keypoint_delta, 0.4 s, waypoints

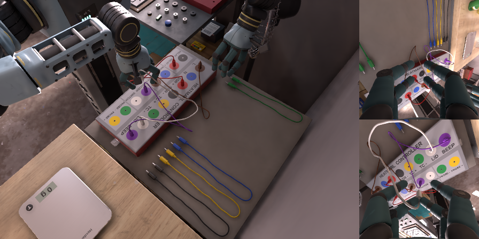R -137 563 461, 3 99 14, -96 6 -26, 44, tips 19 -30 131, 19 30 131, -19 8 126, -19 -8 126. L 109 567 490, -40 84 -37, -65 -54 -53, 18, tips 19 17 131, 19 -17 131, -19 -17 131, -19 17 131. Base. Camera 751, -3 87 49, 100 4 0

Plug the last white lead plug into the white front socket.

R464562522485508460497497452t500500500i500500500m500483490r500517490 L538519490469471496430469519t500500500i500500500m500501500r500500500 B500500500
